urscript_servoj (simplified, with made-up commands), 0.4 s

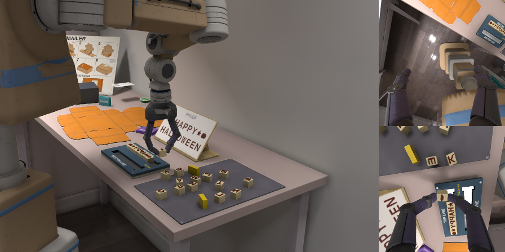R joints 83 35 -107 103 -70 -11 17, 353 -257 59, 1 -1 -100, -77 64 -1, 16, tips 0 -16 145, 0 16 146. L joints 134 31 -93 126 -83 41 -84, 282 203 368, 0 0 -100, 0 -100 0, 126, tips 0 75 146, 0 -74 147. Torso joints 567. Base. Camera -636 -821 515, 85 41 -32, 44 -90 1
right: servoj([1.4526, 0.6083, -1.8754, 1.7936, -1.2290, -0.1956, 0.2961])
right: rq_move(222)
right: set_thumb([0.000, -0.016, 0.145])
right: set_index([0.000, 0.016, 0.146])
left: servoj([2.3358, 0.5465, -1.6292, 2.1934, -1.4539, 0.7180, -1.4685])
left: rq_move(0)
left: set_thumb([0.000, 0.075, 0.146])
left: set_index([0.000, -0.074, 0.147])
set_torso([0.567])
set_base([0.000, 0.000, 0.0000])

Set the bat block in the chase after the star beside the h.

right: servoj([1.4361, 0.5405, -1.9008, 1.7901, -1.2030, -0.2114, 0.1645])
right: rq_move(252)
right: set_thumb([0.000, 0.008, 0.133])
right: set_index([0.000, -0.019, 0.126])
left: servoj([2.3350, 0.5469, -1.6282, 2.1954, -1.4527, 0.7172, -1.4659])
set_base([0.000, 0.000, -0.0001])
